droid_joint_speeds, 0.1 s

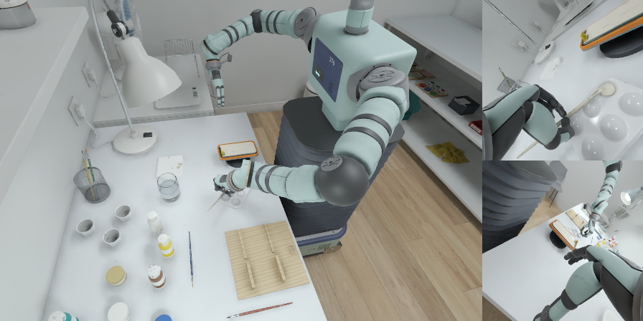R joints 40 73 -40 109 127 -74 -38, 416 -247 126, 0 0 -100, -1 100 0, 81, tips 13 -16 101, 18 94 102, 3 95 103. L joints 78 65 -104 109 39 -26 65, 469 182 31, 0 0 -100, -74 67 0, 0, tips 15 -30 91, 16 -45 91, 5 -38 54. Torso joints 228. Base. Camera 546 694 756, -17 -66 -73, -98 21 4

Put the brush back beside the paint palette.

[0.00, 0.00, 0.00, 0.00, 0.00, 0.00, 0.00, 0.00, 0.000, 0.000, 0.000, 0.000, 0.000, 0.000, 0.000, 0.000, 0.000, -0.21, -0.09, 0.09, -0.15, -0.16, 0.04, 0.00, 1.00, 0.000, 0.000, 0.000, 0.000, 0.000, 0.000, 0.000, 0.000, 0.000, 0.000, 0.000, 0.000, 0.00]
